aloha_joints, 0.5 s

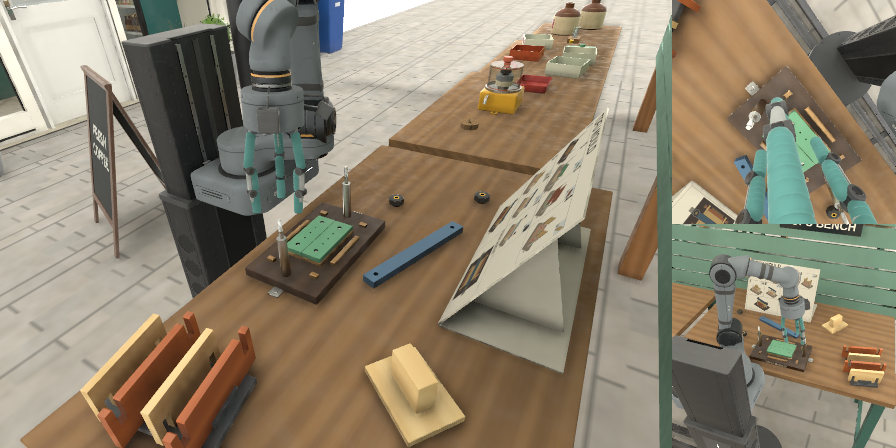R joints -32 98 -3 111 -24 77 1, 301 -182 155, 1 -12 -99, -100 -4 -1, 69. Torso joints 671. Base. Camera 746 -681 546, -45 69 -56, 85 52 -4
[-0.554, 1.705, -0.053, 1.940, -0.419, 1.350, 0.014, 0.54, 0.671, 0.000, 0.000, 0.000]

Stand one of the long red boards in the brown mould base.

[-0.397, 1.665, 0.076, 1.761, -0.381, 1.194, -0.110, 0.54, 0.671, 0.000, 0.000, 0.000]
